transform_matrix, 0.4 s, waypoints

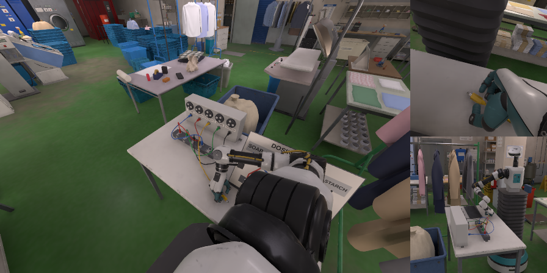R 155 -340 833, -44 -3 -90, 1 100 -4, 14, tips 17 26 107, 17 67 108, 6 44 75, -10 40 67, -21 39 60. Base. Head -49 44. Camera 47 -67 1515, 47 -54 -70, -75 -66 0
matrix: -0.899 0.013 -0.438 0.155 0.032 0.999 -0.034 -0.340 0.437 -0.045 -0.898 0.833; gripper: 0.014; thumb: 0.017 0.026 0.107; index: 0.017 0.067 0.108; middle: 0.006 0.044 0.075; ring: -0.010 0.040 0.067; little: -0.021 0.039 0.060
base: 0.000 0.000 0.000
head: -0.849 0.763

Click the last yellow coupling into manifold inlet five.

matrix: -0.899 0.015 -0.438 0.154 0.032 0.999 -0.032 -0.339 0.437 -0.043 -0.898 0.816; middle: 0.006 0.044 0.074; ring: -0.010 0.041 0.066
